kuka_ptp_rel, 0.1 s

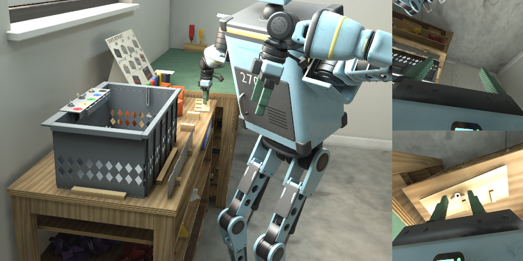R joints 122 138 -136 41 114 -60 -51, -259 -747 34, -1 1 -100, 75 66 0, 47. L joints 142 66 -100 132 -72 86 -152, 367 249 383, 16 -13 -98, 62 78 0, 110. Torso joints 460. Base. Camera 1143 991 703, -57 -74 -36, -80 60 5

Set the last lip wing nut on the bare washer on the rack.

R: PTP_REL {A1 -0.28, A2 0.19, A3 -0.05, A4 0.67, A5 -0.23, A6 0.64, A7 0.45}
